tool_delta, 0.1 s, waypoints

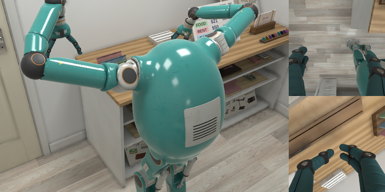R 209 891 1696, -34 93 15, -94 -33 -10, 12, tips 0 -15 145, 12 14 146, -12 14 147. L -336 666 1162, -1 100 -1, 86 1 51, 126, tips 0 75 145, 12 -74 147, -12 -74 147. Base. Camera 1059, 1 60 80, 100 -2 0

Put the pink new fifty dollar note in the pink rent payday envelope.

R482452487499499498501t500500500i500500500m500501500 L500500499499500501500 B500500500
